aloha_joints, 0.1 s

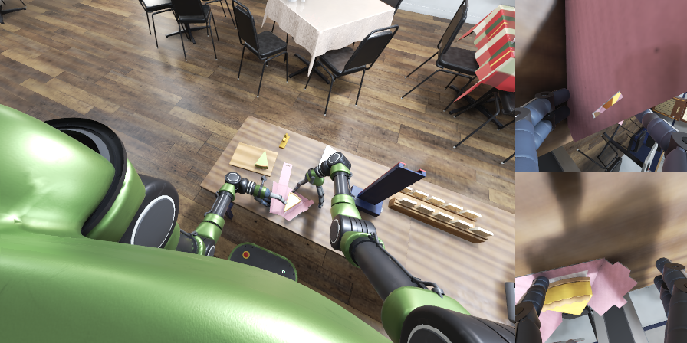R joints -9 26 49 39 -90 121, 483 -80 769, -56 -3 -83, -22 -96 18, 126, tips 0 -74 146, 12 74 147, -12 73 147. L joints 8 -8 80 86 -91 71, 393 49 786, 7 -73 -68, 7 -68 73, 76, tips 0 47 145, 12 -46 147, -12 -46 147. Torso joints 669. Base. Camera 90 24 1655, 43 18 -88, 38 -93 0
[0.132, -0.148, 1.388, 1.509, -1.580, 1.240, 0.60, 0.000, 0.047, 0.145, 0.012, -0.046, 0.147, -0.012, -0.046, 0.147, -0.152, 0.456, 0.855, 0.686, -1.571, 2.111, 1.00, 0.000, -0.074, 0.146, 0.012, 0.074, 0.147, -0.012, 0.073, 0.147, 0.669, 0.000, 0.000, 0.000]

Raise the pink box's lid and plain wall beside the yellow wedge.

[0.123, -0.153, 1.410, 1.517, -1.574, 1.257, 0.61, 0.000, 0.047, 0.145, 0.012, -0.047, 0.147, -0.012, -0.046, 0.147, -0.165, 0.464, 0.832, 0.655, -1.551, 2.131, 1.00, 0.000, -0.075, 0.145, 0.012, 0.074, 0.147, -0.012, 0.074, 0.147, 0.668, 0.000, 0.000, 0.000]
